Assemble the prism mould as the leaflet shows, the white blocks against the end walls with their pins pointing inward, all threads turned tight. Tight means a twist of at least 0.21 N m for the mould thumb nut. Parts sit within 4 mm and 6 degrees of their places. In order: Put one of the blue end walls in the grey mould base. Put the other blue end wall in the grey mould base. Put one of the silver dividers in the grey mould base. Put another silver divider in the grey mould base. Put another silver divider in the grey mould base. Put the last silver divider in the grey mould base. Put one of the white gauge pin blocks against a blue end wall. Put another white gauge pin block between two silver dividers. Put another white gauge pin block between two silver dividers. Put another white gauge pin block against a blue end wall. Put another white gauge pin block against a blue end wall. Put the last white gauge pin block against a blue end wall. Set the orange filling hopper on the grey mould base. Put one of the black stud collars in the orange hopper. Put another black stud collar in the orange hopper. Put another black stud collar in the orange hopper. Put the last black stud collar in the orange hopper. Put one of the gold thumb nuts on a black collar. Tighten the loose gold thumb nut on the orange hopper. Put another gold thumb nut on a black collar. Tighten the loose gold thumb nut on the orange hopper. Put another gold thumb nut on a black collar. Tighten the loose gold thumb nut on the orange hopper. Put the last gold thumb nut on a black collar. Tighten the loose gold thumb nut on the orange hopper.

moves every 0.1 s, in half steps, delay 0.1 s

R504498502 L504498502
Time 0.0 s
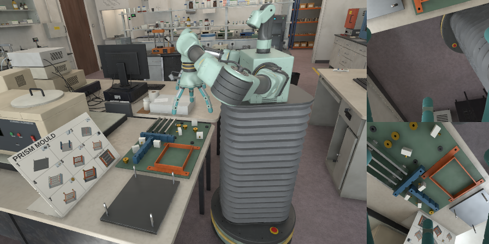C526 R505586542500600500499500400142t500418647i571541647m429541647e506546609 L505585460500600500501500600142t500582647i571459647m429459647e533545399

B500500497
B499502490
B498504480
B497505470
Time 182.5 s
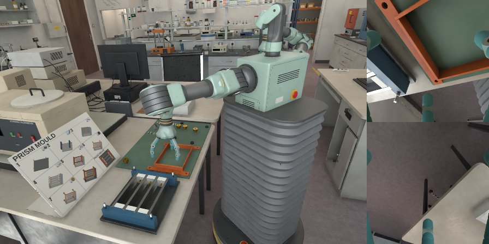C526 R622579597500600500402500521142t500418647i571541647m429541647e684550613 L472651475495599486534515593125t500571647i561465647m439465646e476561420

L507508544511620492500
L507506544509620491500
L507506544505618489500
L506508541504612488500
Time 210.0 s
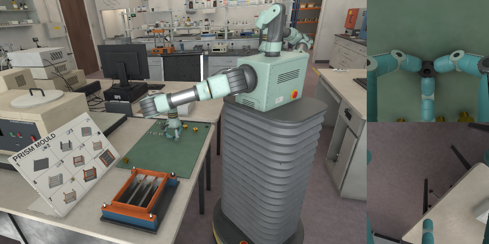C526 R623579597500600500402500521142t500418647i571541647m429541647e684550613 L477670542500600500402500518018t500517631i515492631m485492631e460590477

L494472486500502500500
L483466462500506500500i496502498
L469462433500512500500
L453460399500516500500
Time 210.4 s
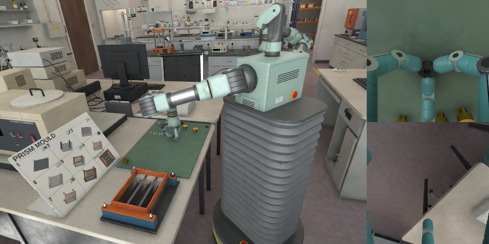C526 R623579597500600500402500521142t500418647i571541647m429541647e684550613 L476667540500600500402500520017t500516632i515492632m485492632e459587474

L442460376500520500500
L437462364500522500500
L436464362500524500500
L436466362500524500500
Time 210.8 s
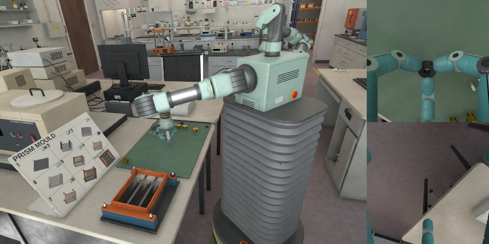C526 R622579597500600500402500521142t500418647i571541647m429541647e684550613 L466661520500600500405500530017t500516632i515492632m485492632e460579454

L436468362500524500500
L434468361500524500500
L434466361500524500500
L436466362500524500500
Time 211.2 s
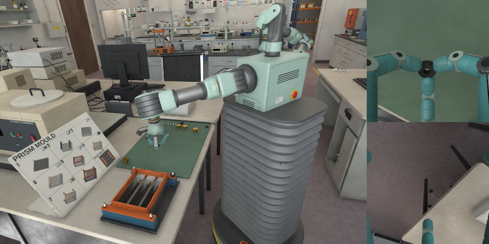C526 R622579597500600500402500521142t500418647i571541647m429541647e684550613 L455655496500600500410500544017t500516632i515492632m485492632e468570432

L437468364499522502500e553464424
L439472370499522502500e548474437
L443478379497522501500
L451486389498520499500
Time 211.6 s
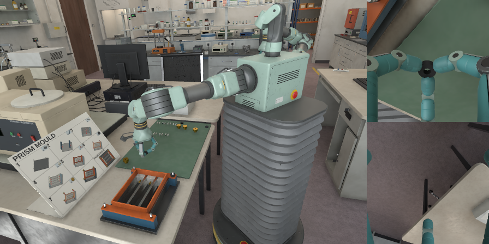C526 R622579597500600500402500521142t500418647i571541647m429541647e684550613 L444650472500600500417500556017t500516632i515492632m485492632e478563417

L461498410500516500500
L474508437500510500500
L484510465499506502500
L495506484
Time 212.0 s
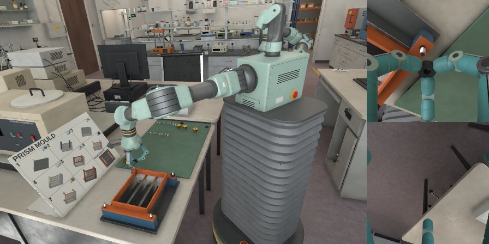C526 R622579597500600500402500521142t500418647i571541647m429541647e684550613 L436649456501600500423500564017t500516632i515492632m485492632e482560412

L499500493499502502500
L503498499
hold
hold
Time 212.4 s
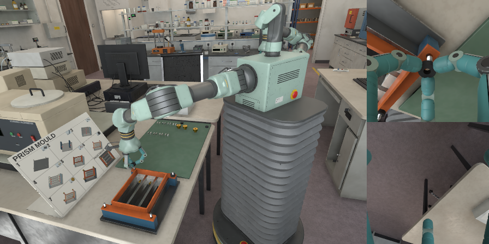C526 R622579597500600500402500521142t500418647i571541647m429541647e684550613 L435650453500600500424500565017t500516632i515492632m485492632e482560412

hold
hold
L502496501
L504496502
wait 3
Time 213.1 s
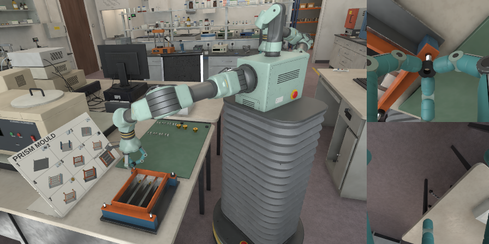C526 R622579597500600500402500521142t500418647i571541647m429541647e684550613 L435650454500600499424500565017t500516632i515492632m485492632e482560412

L500506500i496503497
L497514501501500498500
L497518501
L500516500
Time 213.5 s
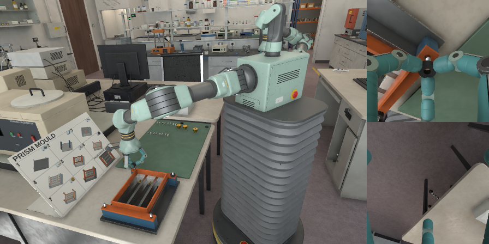C526 R622579597500600500402500521142t500418647i571541647m429541647e684550613 L435652454500600500424501565017t500516632i515492632m485492632e482560413

hold
hold
hold
L503504499
L504512500501500503500
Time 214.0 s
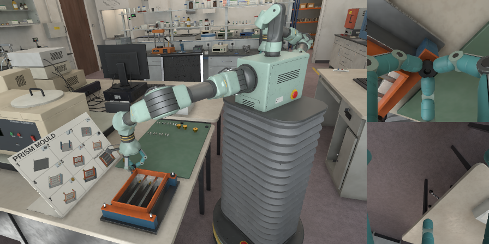C526 R622579597500600500402500521142t500418647i571541647m429541647e684550613 L435654454501600500424501565017t500516632i515492632m485492632e481561414

L504516500
L503514499
hold
hold
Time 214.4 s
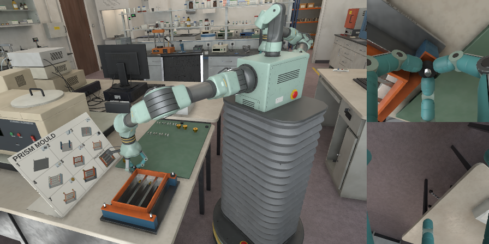C526 R622579597500600500402500521142t500418647i571541647m429541647e684550613 L435657454500600500424500565017t500516632i515492632m485492632e480561414

L503498499
hold
hold
L503498499t500499500i498501499m501501500
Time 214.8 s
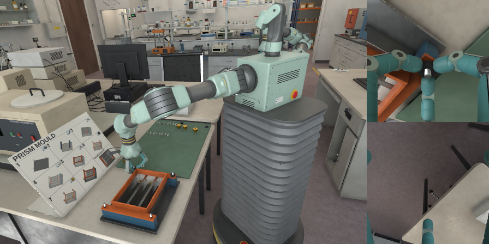C526 R622579597500600500402500521142t500418647i571541647m429541647e684550613 L435657454500600500424500565017t500516632i515493632m485492632e480562414

L503500499t500499500i499500500m501500500
L503498499t500502500i501499500m499499500
L503494499t500503500i502499500m497498500
L503474499t500504500i504498500m496498500
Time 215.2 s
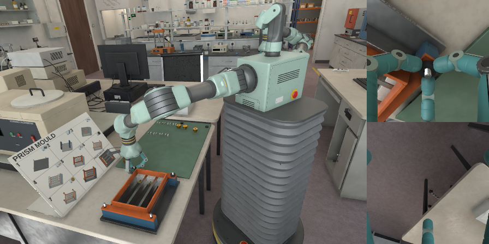C526 R622579597500600500402500521142t500418647i571541647m429541647e684550613 L435657454500600500424500565018t500517632i516492632m485492632e480562414

L506454505t500506500i506497500m494496500
L530446533500496500500t500506500i504497500e510494489
L557454568500494500500e505500496
L582472603500492500500e486512513
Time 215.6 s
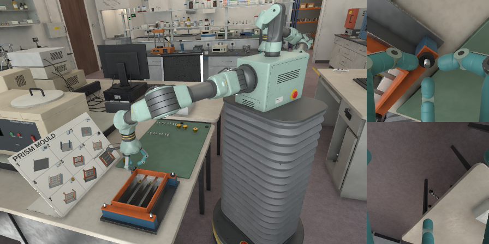C526 R622579597500600500402500521142t500418647i571541647m429541647e684550613 L436652455500600500424500564030t500523632i521489632m480488632e482560413

L596488619500490500500
L601498628500490500500i501499500
L603506627500490500500
L604506625500490500500
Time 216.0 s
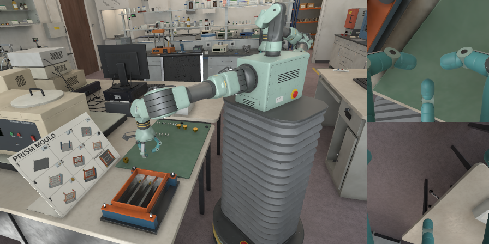C526 R622579597500600500402500521142t500418647i571541647m429541647e684550613 L451649475499600500420500560033t500525632i521488632m478487632e478562416

L604506625501488498500
L604506625501488498500
L602506626501488498500
L602506626500488500500
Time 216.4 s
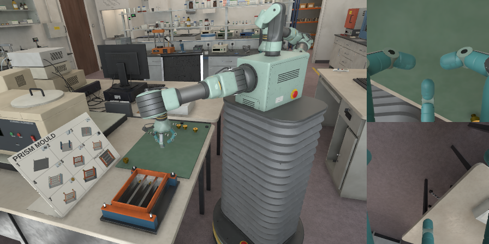C526 R622579597500600500402500521142t500418647i571541647m429541647e684550613 L469650497500600500417500555034t500525632i522488632m478487632e468569431

L602506626500488500500
L602506625500490500500e464552666
L602506625501490498500
L602506626501490498500
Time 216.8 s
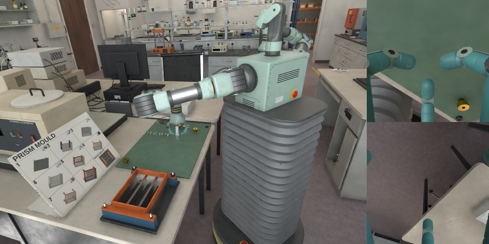C526 R622579597500600500402500521142t500418647i571541647m429541647e684550613 L486652520500600499413500549034t500525632i522488632m478487632e460579457

L602506626500488500500
L602506626500488500500
L602508625500490500500
L598508620501490498500
